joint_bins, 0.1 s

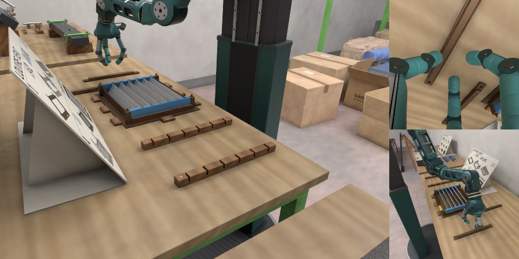R joints 80 24 77 -19 -66 -150, 133 -492 71, 0 1 -100, 30 95 1, 38, tips 0 -27 153, 24 14 152, -23 13 152. Torso joints 812. Base. Camera 794 558 399, -66 -59 -47, -67 74 1

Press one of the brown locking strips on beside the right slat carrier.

128 129 120 127 135 131 65 128 128 128 128 128 128 128 128 128 128 128 128 128
